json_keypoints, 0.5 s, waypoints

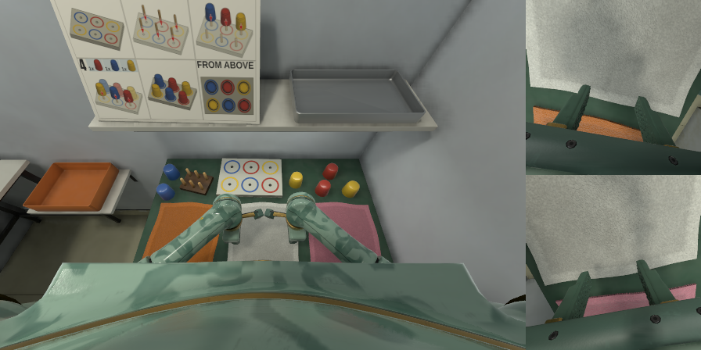R 279 -103 61, 0 -1 -100, 100 3 0, 60. L 277 95 60, 1 0 -100, -100 -1 -1, 60. Base. Head 0 58. Camera 90 0 747, 53 0 -85, 0 -100 0
{"right": {"points": [279.5, -102.5, 181.0, 239.3, -104.2, 61.1, 319.2, -102.1, 60.9]}, "left": {"points": [276.3, 95.3, 180.1, 237.1, 95.0, 59.9, 316.9, 95.5, 60.4]}, "base": [0.0, 0.0, 0.000], "head": [0.001, 1.012]}

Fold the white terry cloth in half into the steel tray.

{"right": {"points": [280.2, -102.8, 140.8, 240.1, -104.8, 20.9, 320.0, -101.9, 20.8]}, "left": {"points": [276.6, 95.8, 141.9, 238.0, 95.1, 21.5, 317.9, 95.8, 22.4]}, "base": [0.0, 0.2, 0.000]}
